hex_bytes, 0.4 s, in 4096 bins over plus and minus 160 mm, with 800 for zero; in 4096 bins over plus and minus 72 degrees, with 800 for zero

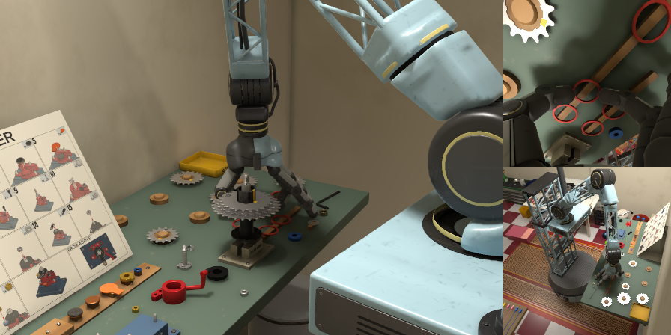R 9 605 1296, 4 100 0, 99 -3 11, 32, tips 0 -29 158, 30 116 164, 0 26 160, -30 115 165. Camera 618, 0 36 93, 100 0 0

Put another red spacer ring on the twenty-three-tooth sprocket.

8008007D4800800800E3880080C7F18007AA8338007F17F48007AD830
